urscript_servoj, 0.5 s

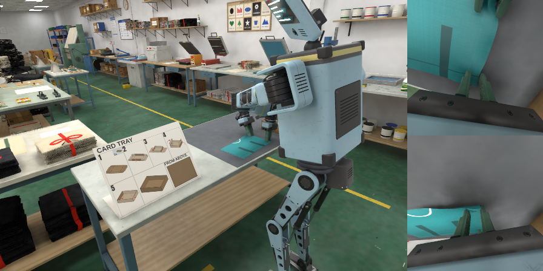R joints 69 14 -76 58 -100 97 37, 443 -113 818, -44 3 -90, 9 -99 -7, 22. L joints 79 -14 -108 74 -108 78 -81, 318 -130 816, 2 9 -100, 9 -99 -9, 20. Torso joints 505. Base. Camera -526 1073 1474, 71 -58 -40, -64 -76 -5
servoj([1.2038, 0.2437, -1.3306, 1.0170, -1.7497, 1.6845, 0.6425]) # right
rq_move(203) # right
servoj([1.3759, -0.2407, -1.8838, 1.2921, -1.8934, 1.3630, -1.4161]) # left
rq_move(209) # left
set_torso([0.505])
set_base([0.000, 0.000, 0.0000])

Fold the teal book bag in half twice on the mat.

servoj([1.1973, 0.2220, -1.3236, 1.0029, -1.7408, 1.6653, 0.6382]) # right
rq_move(240) # right
servoj([1.3844, -0.2186, -1.8961, 1.3191, -1.8894, 1.3826, -1.4094]) # left
rq_move(245) # left
set_base([0.000, 0.000, 0.0004])
